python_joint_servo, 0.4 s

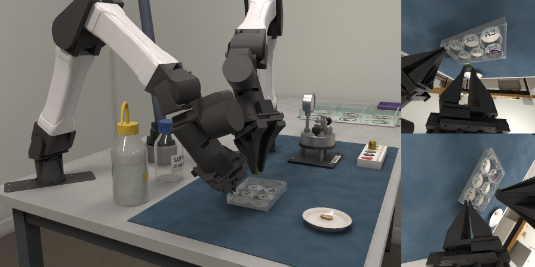R joints 32 27 99 31 62 42, 362 15 32, 4 58 -82, 6 81 58, 4. L joints 42 9 108 39 110 39, 360 77 66, 51 1 -86, -2 100 0, 14. Camera 1013 -354 320, -88 41 -23, 42 91 -1
right.servo_j([0.561, 0.476, 1.735, 0.538, 1.082, 0.727])
right.gripper.move(0.004)
left.servo_j([0.727, 0.160, 1.894, 0.679, 1.920, 0.674])
left.gripper.move(0.014)

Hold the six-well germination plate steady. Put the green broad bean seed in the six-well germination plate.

left.servo_j([0.779, 0.135, 1.979, 0.642, 1.940, 0.720])
left.gripper.move(0.013)
